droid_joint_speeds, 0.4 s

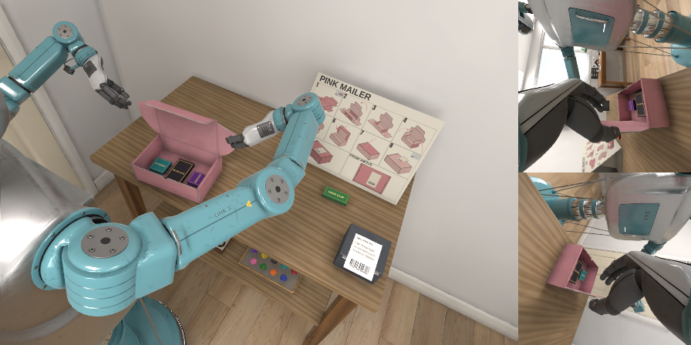R joints 77 25 -50 42 112 -104 -153, 570 -166 209, 30 67 -68, -92 40 0, 44, tips 15 17 124, 21 76 126, 4 76 126. L joints 53 36 -22 76 106 -100 -117, 515 213 218, 36 -55 -75, 69 70 -18, 44, tips 15 -18 124, 21 -76 125, 4 -77 125. Torso joints 320. Base. Camera -12 -475 841, 60 25 -76, 47 -88 8

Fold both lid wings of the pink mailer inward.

[0.00, 0.00, 0.00, 0.01, 0.00, 0.00, 0.00, 0.54, 0.000, 0.000, 0.000, 0.000, 0.000, 0.000, 0.000, 0.000, 0.000, 0.09, -0.04, -0.04, -0.17, -0.11, -0.17, -0.71, 0.54, 0.000, 0.000, 0.000, 0.000, 0.000, 0.000, 0.000, 0.000, 0.000, 0.000, 0.000, 0.000, 0.000]
